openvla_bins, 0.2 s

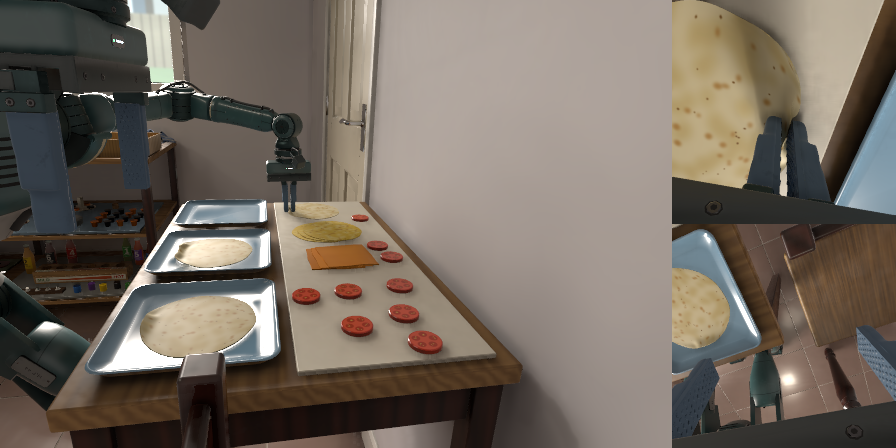R -179 -25 309, -4 95 31, 4 31 -95, 110. L -123 -45 1059, -1 95 31, -98 5 -18, 7. Base. Camera 310, 3 -95 -31

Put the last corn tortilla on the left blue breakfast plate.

128 128 128 128 128 128 255 131 128 129 128 128 129 12 128 128 128
